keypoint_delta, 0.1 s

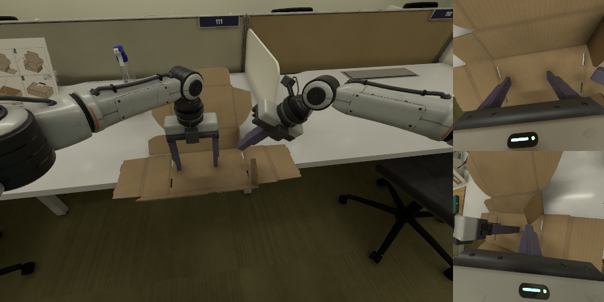R 46 408 444, -56 79 25, 82 56 11, 0. L -89 460 416, 0 100 1, 99 0 13, 99. Base. Camera 1225, 0 70 72, 100 0 0

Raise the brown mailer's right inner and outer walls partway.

R535464511489500446496507447 L499514500505500498495500498 B500500500
